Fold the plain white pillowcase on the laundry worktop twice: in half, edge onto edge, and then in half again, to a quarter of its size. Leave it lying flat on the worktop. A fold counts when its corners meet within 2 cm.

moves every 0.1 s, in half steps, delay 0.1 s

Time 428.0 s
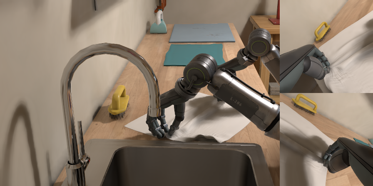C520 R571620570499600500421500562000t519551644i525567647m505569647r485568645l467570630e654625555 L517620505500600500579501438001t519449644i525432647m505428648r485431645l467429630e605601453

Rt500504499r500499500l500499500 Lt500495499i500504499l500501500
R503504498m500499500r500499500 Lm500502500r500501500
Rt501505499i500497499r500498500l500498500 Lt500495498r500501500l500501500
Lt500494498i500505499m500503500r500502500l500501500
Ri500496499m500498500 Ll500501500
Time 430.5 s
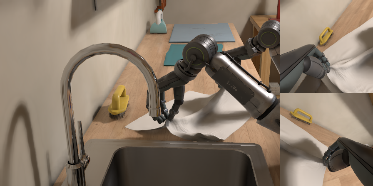C520 R572607570487599510422483561000t518552645i525565648m505566648r485563645l467565630e651625547 L517607505500600500579500438000t519448646i525433648m505431648r485435645l467433630e600596454

hold
hold
R501498497
hold
hold
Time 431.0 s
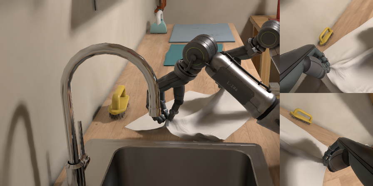C520 R572607570487599510422483561000t518552645i525565648m505566648r485563645l467565630e651625547 L517607505500600500579500438000t519448646i525433648m505431648r485435645l467433630e600596454

R501504497499500498500 L503504498
R502512499498500497500 L503510498
R502520499495500493500 L503518498
R501524502494500492500 L503524498
R498524501493500493500 L505524497
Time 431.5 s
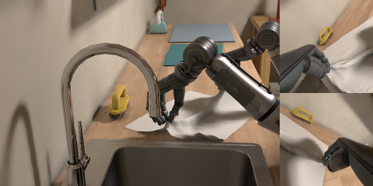C520 R572609570489599509422486561000t518552645i525565648m505566648r485563645l467565630e652625548 L517609504500600500579500438000t519448646i525433648m505431648r485435645l467433630e601597454

R498520501494500495500 L505522497
R500514500 L505514497
hold
hold
R502498499
